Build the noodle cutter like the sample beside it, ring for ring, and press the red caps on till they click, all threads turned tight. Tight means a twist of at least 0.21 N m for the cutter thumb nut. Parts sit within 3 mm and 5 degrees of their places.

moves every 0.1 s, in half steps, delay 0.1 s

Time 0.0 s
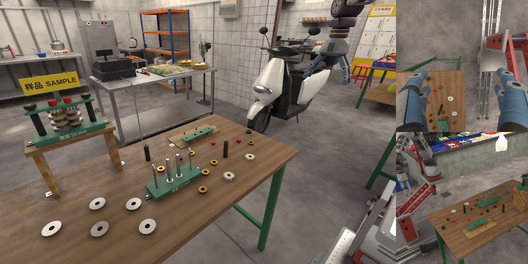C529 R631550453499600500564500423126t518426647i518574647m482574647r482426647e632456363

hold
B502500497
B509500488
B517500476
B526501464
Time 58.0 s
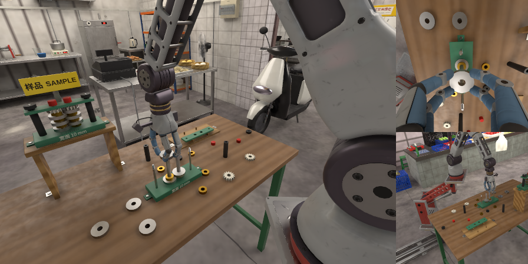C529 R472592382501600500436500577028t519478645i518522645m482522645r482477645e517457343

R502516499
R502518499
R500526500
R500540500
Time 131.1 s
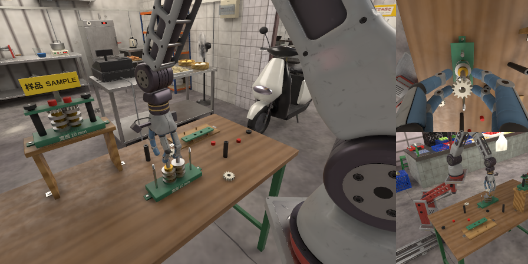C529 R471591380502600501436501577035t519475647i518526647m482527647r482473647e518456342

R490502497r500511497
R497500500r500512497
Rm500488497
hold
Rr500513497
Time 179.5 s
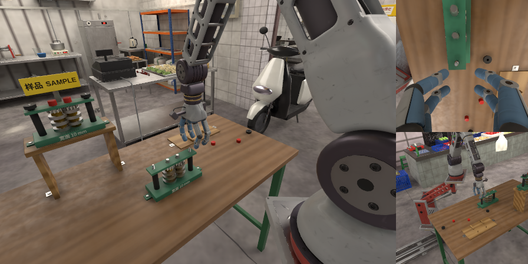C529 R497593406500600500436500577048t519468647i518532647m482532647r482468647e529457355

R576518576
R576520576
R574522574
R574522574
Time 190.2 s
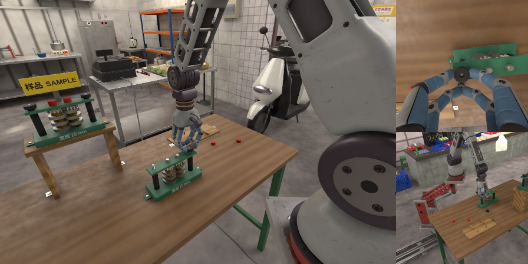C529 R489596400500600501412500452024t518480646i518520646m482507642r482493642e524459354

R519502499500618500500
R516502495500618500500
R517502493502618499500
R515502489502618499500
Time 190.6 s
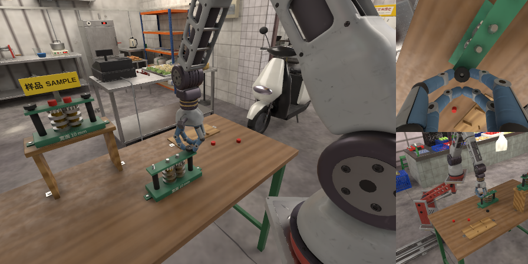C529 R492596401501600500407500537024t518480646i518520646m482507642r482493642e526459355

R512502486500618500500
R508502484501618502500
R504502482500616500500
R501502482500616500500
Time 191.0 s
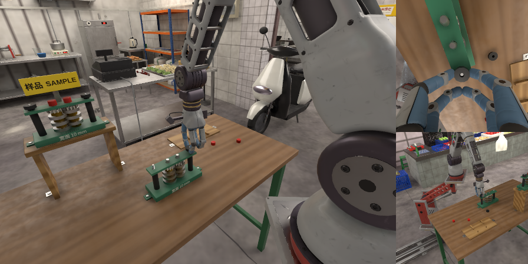C529 R495596398501600500470500595024t518480646i518520646m482507642r482493642e527457353

R497502482500618500500
R493502483500618500500
R491502484500618500500
R489502488500618500500
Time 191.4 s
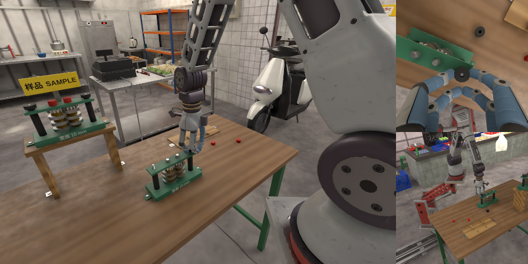C529 R494596394500600499554500584024t518480646i518520646m482507642r482493642e527457352

R486502491500618500500
R484502495500618500500
R483502497500616500500i500482493r500504498
R484502502500616500500
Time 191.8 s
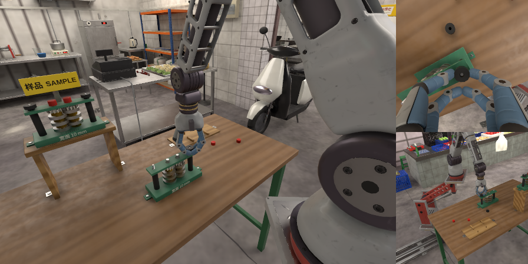C529 R492597393500600500597500522024t518480646i518520646m482507642r482493642e526457351

R486502505500610500500
R491502504498570501500
R497500502498526501500t500513495i500482493m500495498r500505498
R500500500500504500500t500514495i500481493
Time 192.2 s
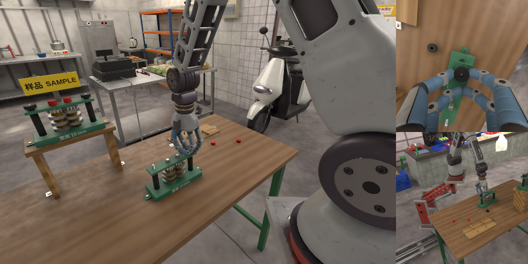C529 R488597393499600499582500443024t518480646i518519646m482507642r482494642e524458351

hold
hold
R498502501500506500500t500510496i500485495m500496498r500504498
R498500501500510500500t500504499i500495499m500499500r500501500
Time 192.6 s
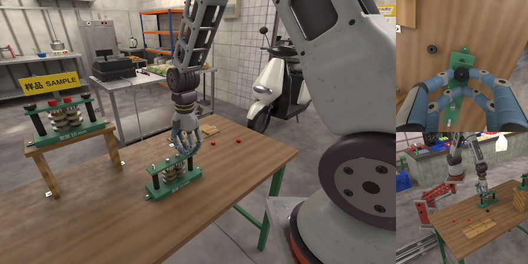C529 R488597393499600500581500441024t518480646i518519646m482506642r482494642e524457351

R498498501500504500500t500499500i500501500m500501500r500499500
R502498499500488500500
R506494495500448500500t500499500m500501500r500499500
R511490495500410500500t500499500i500500499m500501500r500499500
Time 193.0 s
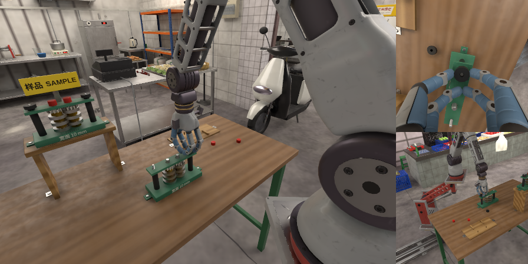C529 R488596393499600500581500441027t518478646i518522646m482507642r482492642e524457351

R513490498500394500500t500497500i500502500m500503500r500497500
R514492499500390500500t500495500i500505500m500509502r500491502
R516496501499388498500t500497500m500513503r500487503
R515498504499388498500i500503500m500512503r500488503
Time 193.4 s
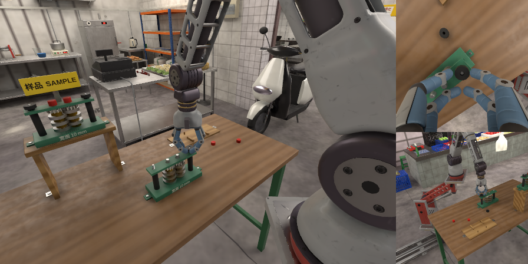C529 R491594393500600500599501510033t518475646i518524646m482511642r482489643e526456350

R513500508500388500500t500501500i500500501m500509502r500491502
R513500511500388500500m500505502
R509500513500390500500m500503501r500497501
R506500515500390500500
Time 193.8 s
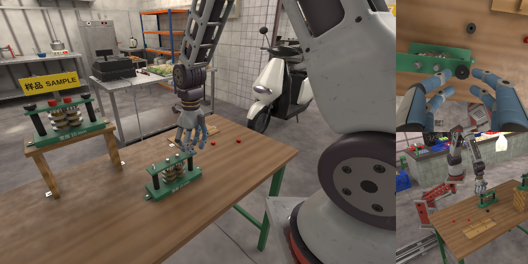C529 R494594394500600500559500581036t518474646i518526647m482523646r482477646e528455350

R503500515499388498500m500501500
R501500514499388498500
R496500515500388500500
R493500515500388500500
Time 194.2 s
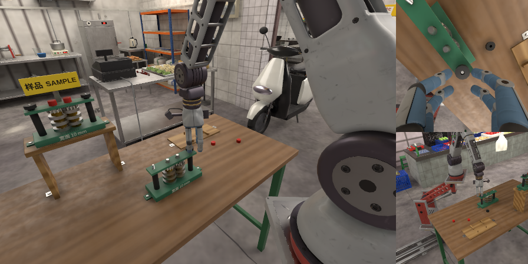C529 R495594397501600500480501598035t518474647i518526647m482525646r482475646e528456352

R489502513500388500500
R488500511500390500500
R486500508500390500500
R486500505500388500500
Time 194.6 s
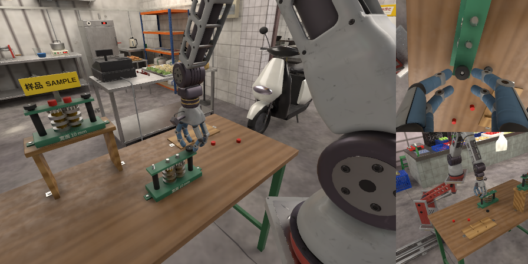C529 R493594400501600501414500551035t518474647i518526647m482525646r482475646e527457353

R486500501500388500500
R484500499500388500500
R484500495500388500500
R487500492500390500500
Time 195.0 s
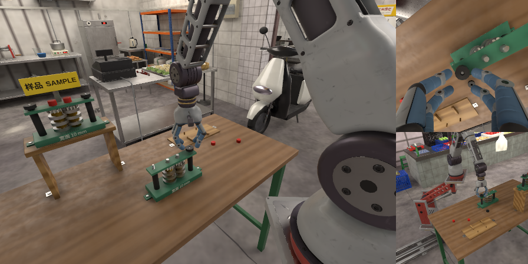C529 R490594401500600501405500470035t518474647i518526647m482525646r482475646e526458353

R489500488500390500500
R491500487500388500500
R492500486500388500500
R497500485500390500500
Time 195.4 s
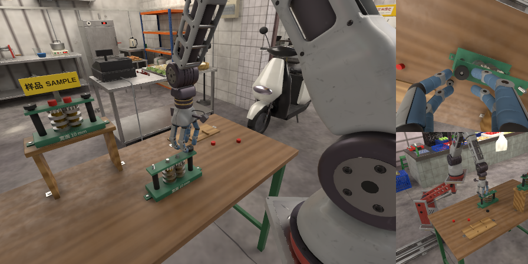C529 R487594398499600500459500409035t518474647i518526647m482525646r482475646e525458352

R501500484500390500500
R502500486500396500500
R501500492502434499500
R500500497502476499500
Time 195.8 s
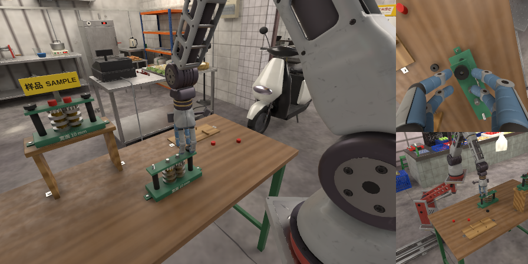C529 R487594395499600500537500407035t518474647i518526647m482525646r482475646e525457351

R500500500500496500500
hold
hold
R501506502t500502500i500497499m500499500r500501500
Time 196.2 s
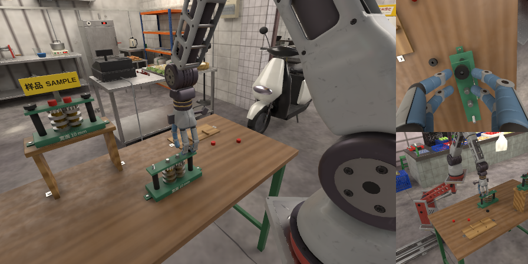C529 R487594395499600500547500412035t518474647i518526647m482525646r482475646e524457351

R500512500t500505500i500494499m500496500r500504500
R500512500i500495500
R500508500500502500500t500505500i500496500m500496500r500504500
R501504502500510500500t500504500i500501500m500496500r500504500
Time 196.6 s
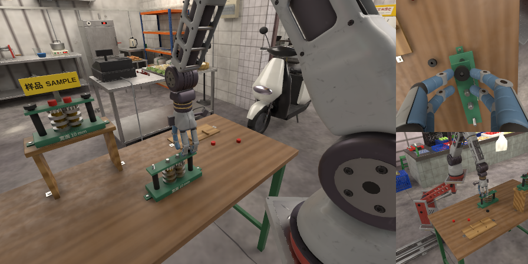C529 R487596395499600500547500412028t518478647i518522646m482522646r482478646e524458352

R500502503500524500500t500505498i500491497m500493498r500507498
R499502508500562500500t500516493i500474489m500477490r500523490
R499502513500598500500t500526488i500462481m500467482r500533482
R502502516500614500500t500524489i500466483m500476487r500524487
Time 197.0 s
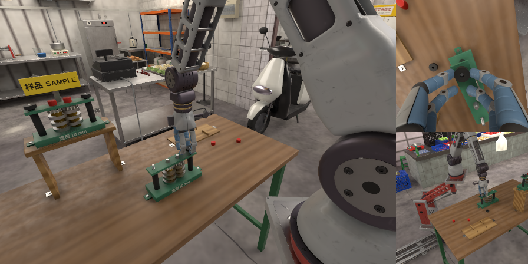C529 R487597396499600500525501403024t518480646i518520646m482512643r482489643e523458352

R505500516500618500500t500523490i500468485m500485493r500515493
R508500514500618500500t500520492i500471488m500488495r500512495
R511502512501618502500t501518493i500474489m500490496r500510496
R514500509501618502500t501516494i500476491m500492497r500508497
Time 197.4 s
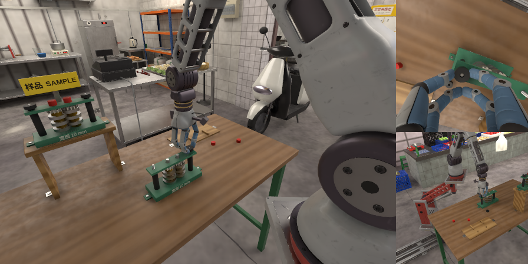C529 R487597399500600501452500412023t518481646i518520646m482506641r482495641e524459354

R515500507500618500500t501515495i500478492m500494498r500506498
R517502503500618500500t500514495i500480493m500496498r500504498
R517502500500618500500t500512496i500482494m500497499r500502499
R516502495500618500500t500510497i500484495m500499500r500501500
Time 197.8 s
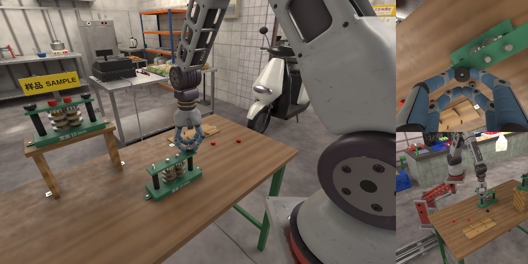C529 R491597401500600501400500493023t519481646i518520646m482506642r482494642e525459355

R514502492500618500500t500509497i500485495m500501500r500499500
R513502488500618500500i500486496m500502500r500499500
R512502486500618500500t500508498i500488497m500502501r500498501
R508502484500618500500m500502501
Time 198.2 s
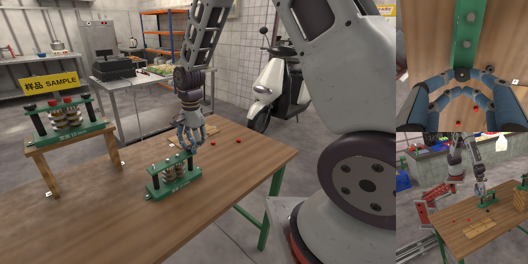C529 R494597399501600500431500573024t518481646i518521646m482508643r482493643e527458354

R504502482500618500500t500508497i500487496
R500502483500618500500t500507497i500488496r500499500
R495502484500618500500t500506498i500489497m500502501r500497501
R494502485500618500500
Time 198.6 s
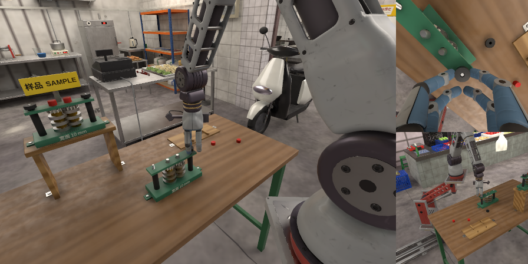C529 R495597396500600499513501599024t518481646i518521647m482509643r482491643e527457353

R489502485500618500500t500509497i500487496m500499499r500501499
R486502488500618500500i499486496m500498499r500503499
R486502491500618500500
R484502495500618500500t501510497i499486495m500498499r500502499
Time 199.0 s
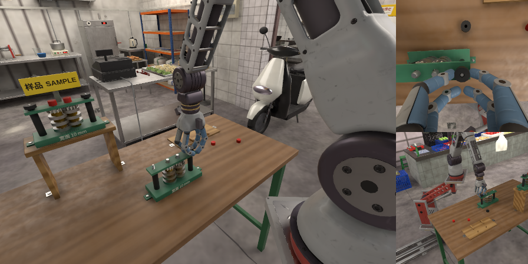C529 R493597393500600499585501553024t518480647i518520647m482509643r482491643e526457351

R484502499500618500500i499486496
R484502502500618500500i499487496
R484502505500610500500t500510497i499487496m500500501r500499500
R491502504500568500500
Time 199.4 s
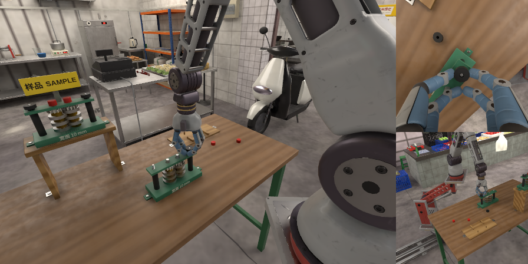C529 R489597393499600500595501468024t519480647i518520646m482508642r482493642e525457351

R497502502500524500500t500509497i499488497m500501501r500499501
Rm500501500r500499501
Rt500508497i499489497m500502500r500498501
R500502500498500501500t500506498i499492497m500501500r500499500
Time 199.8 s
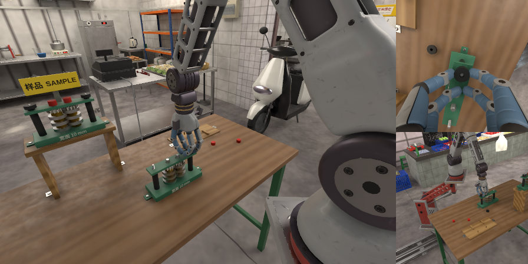C529 R488597393500600500581500441024t519480647i518520647m482509643r482491643e524458351

R500502500498506501500t500502499i500497499r500500499
R498500501500510500500t500499500i500501500m500499500r500501500
R498500501500502500500m500500501r500499500
R502498499500488500500i500501500m500501500
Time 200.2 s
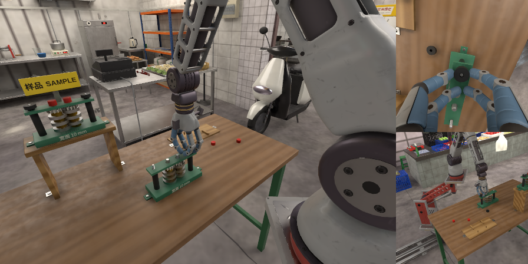C529 R488597393499600499578500438026t518479647i518521647m482510643r482491643e524458351

R508494497500448500500t500499500i500501500r500498500
R511490495500410500500t500497500i500503500m500503500r500497500
R515490497500392500500t500494500i500505500m500510502r500490502
R514492499500390500500t500496500i500504500m500512502r500488503
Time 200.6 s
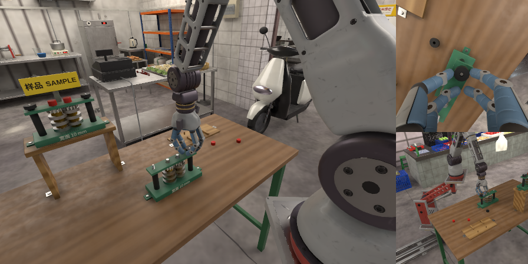C529 R489596393500600499595500470030t518477647i518523647m482511644r482489643e525457351

R516496501500388500500t500499500i500501500m500511502r500490503
R515498504500388500500r500494502
R513500508499388498500m500504501r500496501
R511500512499388498500t500501500
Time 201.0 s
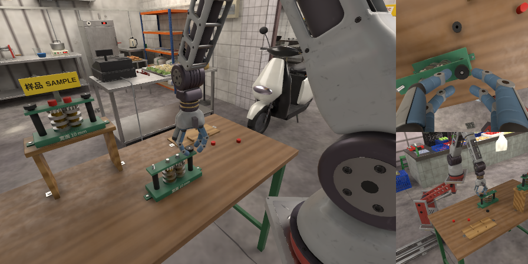C529 R493595393500600499586500550037t518474647i518526647m482523646r482477646e527456350

R509500513500390500500
R508500514500390500500
R503500515500388500500
R499500516500388500500
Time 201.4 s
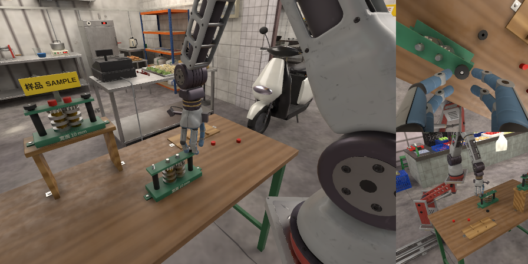C529 R495595396501600500521500598036t518474647i518526647m482525646r482475647e528456351

R496500515500388500500
R493500515499388498500
R491500512500390500500
R487500509500390500500
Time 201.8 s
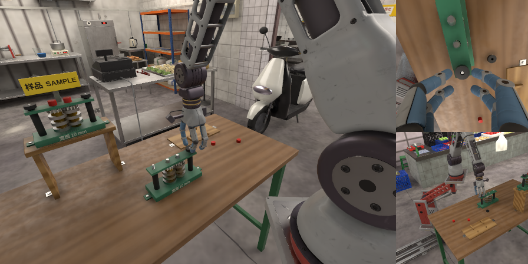C529 R494594399501600500441501581035t518475647i518526647m482525646r482475647e528457353

R486500508500388500500
R485500506500388500500
R484500502500388500500
R484500499500388500500
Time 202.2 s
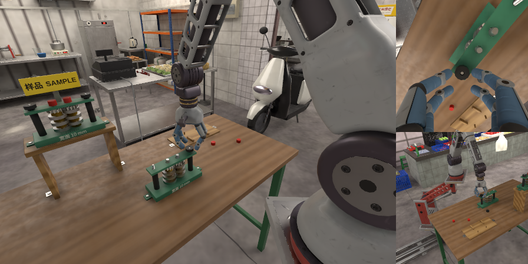C529 R491594401500600501401500511035t518475647i518526647m482525646r482475647e526458354

R486500495500390500500
R487500492500390500500
R487500489500388500500
R491500487500388500500
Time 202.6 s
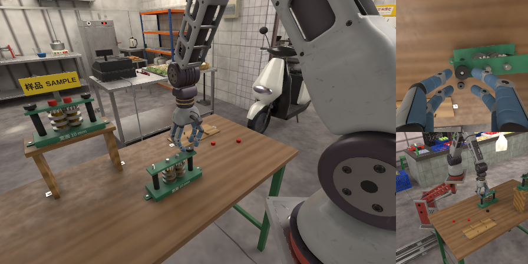C529 R488594400499600501425500434035t518475647i518526647m482525646r482475647e525458353

R494500485500388500500
R497500485500390500500
R501500484500390500500
R502500486500396500500
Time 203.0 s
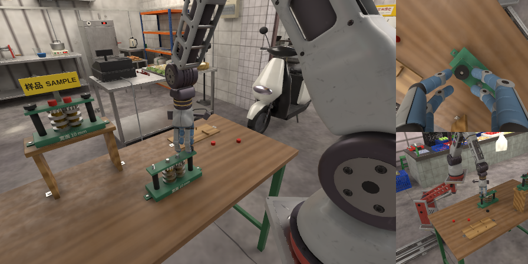C529 R487595397499600500489500401035t518475647i518526647m482525646r482475647e524458352

R501500492500434500500
hold
R500500500500496500500
hold
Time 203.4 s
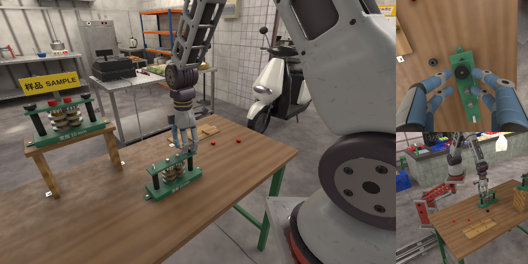C529 R487595395499600500547500412035t518475647i518526647m482525646r482475647e524457351

hold
R500506500t500502500i500498500m500498500r500502500
R500512500t500506500i500494500m500495500r500505500
R500512500r500505500
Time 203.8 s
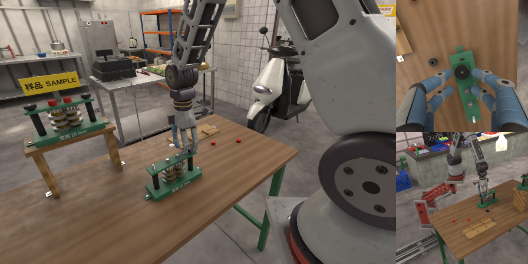C529 R487595395499600500547500412035t518475647i518525647m482525646r482475647e524457351

R502508499500502500500t500505500i500494500m500495500r500505500
R501506502500510500500t500505498i500493498m500494498r500506498
R500504503500526500500t500514494i500480492m500482493r500518492
R499502508500562500500t500521490i500471486m500474487r500527487
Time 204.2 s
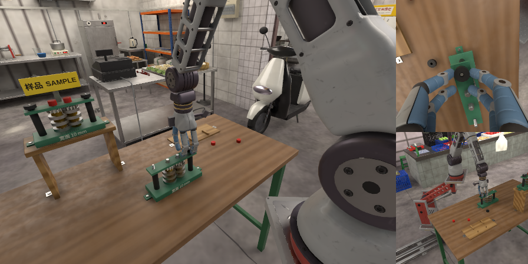C529 R487597395499600500544500410026t518480647i518521647m482518646r482482646e524458352

R498502514500598500500t500519492i500473488m500481491r500519491
R502502516500614500500t500517493i500476489m500491496r500509496
R505500516500618500500t500515494i500477491m500493498r500506498
R508500514500618500500t500514495i500479492m500495498r500505498
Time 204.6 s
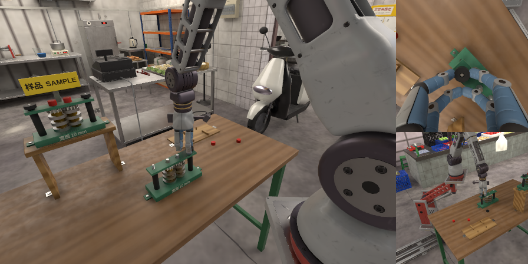C529 R487597398499600500483500401023t518481646i518520646m482506641r482495641e523459353

R511502512500618500500i500480492r500504498
R514502509500618500500t501513495i500481492m500496498r500504498
R515500507500618500500t501512496i500482494m500497499r500503499
R517500503500618500500i500483494m500498499r500502499
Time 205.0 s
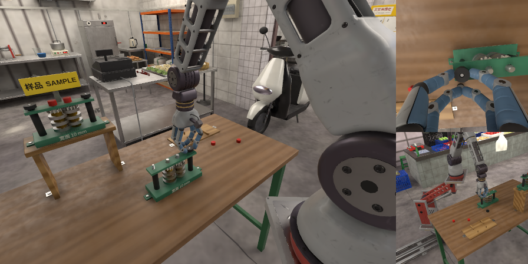C529 R489597400500600501413500451024t518481646i518520646m482506642r482494641e524460355

R517502500500618500500
R516502495500618500500t500511496i500483494m500499499r500502499
R516500491500618500500i500484494r500501499
R513500488502618499500m500499500r500501500
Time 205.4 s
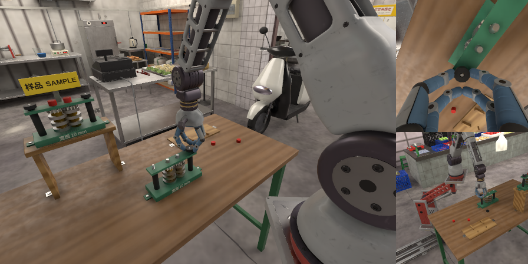C529 R492597401500600500407500536024t519481646i518520646m482507642r482493642e526459355

R511502487502618499500
R507502485500618500500i500483494m500498499
R503500483500618500500
R500500483500618500500
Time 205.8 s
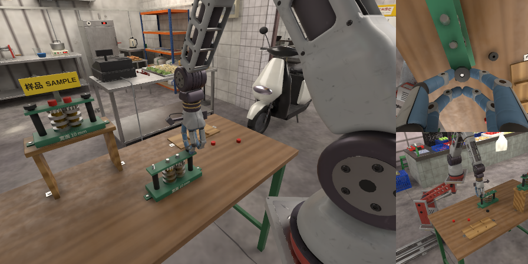C529 R495597398501600500469501595024t518481646i518521646m482507642r482493642e527458354

R497502482501618502500
R494502485501618502500
R491500487500618500500
R487500489500618500500
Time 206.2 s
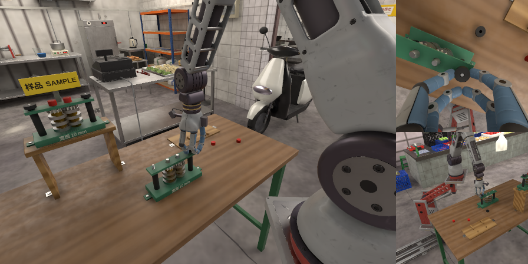C529 R494597394500600500554500584024t518481646i518521646m482507642r482493642e527457352

R485502493500618500500
R485502496500618500500
R483500500500618500500
R482500503500618500500
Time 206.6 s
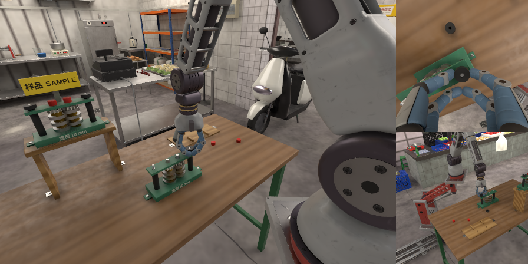C529 R491597393500600499599500512024t518481646i518520646m482507642r482493642e525457351

R486502505500610500500
R491502504500570500500
R497500502
hold
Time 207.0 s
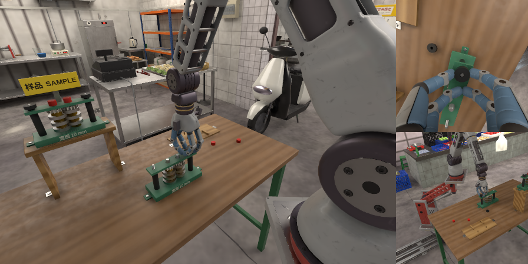C529 R488597393499600499582500442024t518481646i518520646m482507642r482493642e524458352

hold
R500500500500506500500t500505499i500492498m500499500
R500500500500510500500t500499500i500499500m500499500r500501500
R500500500500504500500i500501500m500501500r500499500
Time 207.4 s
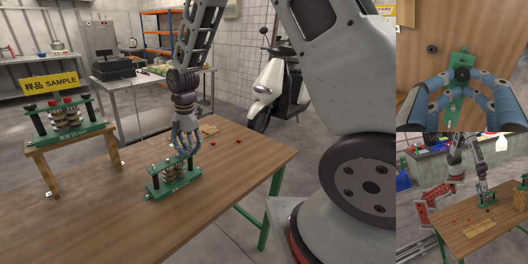C529 R488597393499600499580500440024t518480646i518521646m482507642r482493642e524458352

R502498499500488500500
R506494498500450500500t500500499i500501500m500501500r500498500
R511490495500410500500t500499500i500501500m500502500r500498500
R515490497500392500500t500495500i500505500m500506501r500494501
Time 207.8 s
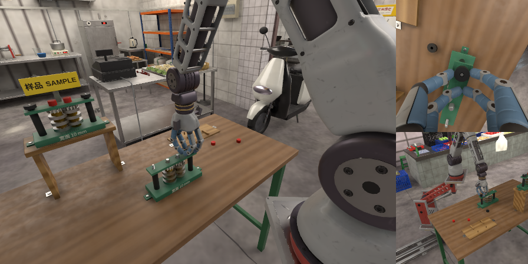C529 R489597393500600499588500452028t518479646i518523647m482508642r482492642e524457351

R516492498500390500500t500494500m500512503r500488503
R516496501500390500500t500497500i500503500m500513503r500487503
R515498504499388498500i500501500m500510503r500490503
R513500508499388498500t500501500i500499500m500506502r500494502
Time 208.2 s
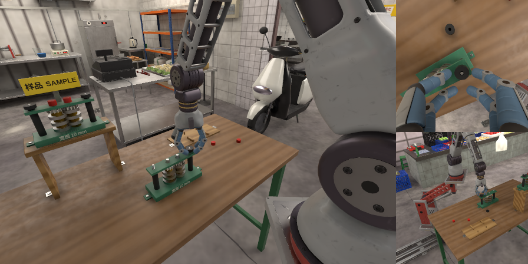C529 R492595393500600499595500531038t518473646i518527647m482518645r482481645e527456350

R510500510500388500500m500504501
R509500513500388500500r500498500
R508500514500388500500
R503500515500390500500r500499500
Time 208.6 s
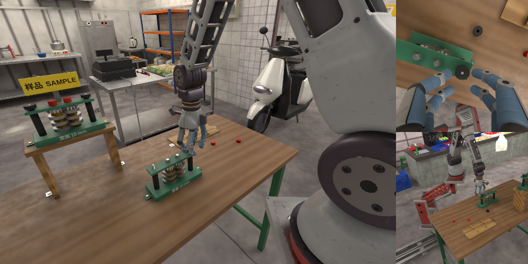C529 R494595395501600500541500591036t518474646i518526647m482525646r482476646e528456351

R499500516499390498500
R496500515499388498500
R493500515500388500500
R491500512500388500500
